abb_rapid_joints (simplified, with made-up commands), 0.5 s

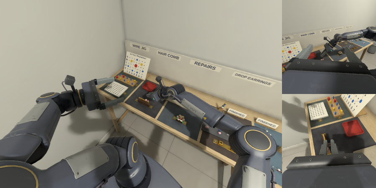R joints -22 82 60 66 119 -40 -14, 415 373 102, -1 74 -67, 100 1 0, 11. L joints 39 -41 -46 126 50 89 59, 183 367 320, 95 -30 -11, -31 -94 -12, 110. Torso joints 482. Base. Camera 27 58 645, 48 49 -73, 71 -70 0
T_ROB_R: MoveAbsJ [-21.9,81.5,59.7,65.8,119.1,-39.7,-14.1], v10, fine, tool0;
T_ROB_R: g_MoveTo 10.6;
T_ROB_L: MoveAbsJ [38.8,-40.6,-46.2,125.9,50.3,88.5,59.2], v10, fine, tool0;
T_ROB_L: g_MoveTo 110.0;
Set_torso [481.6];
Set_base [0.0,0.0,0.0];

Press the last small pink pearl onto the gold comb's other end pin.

T_ROB_R: MoveAbsJ [-30.9,93.7,67.9,46.2,123.9,-49.0,-36.1], v200, fine, tool0;
T_ROB_R: g_MoveTo 0.0;
T_ROB_L: MoveAbsJ [38.8,-40.6,-46.1,125.9,50.3,88.5,59.2], v10, fine, tool0;
Set_base [-0.2,0.0,0.0];
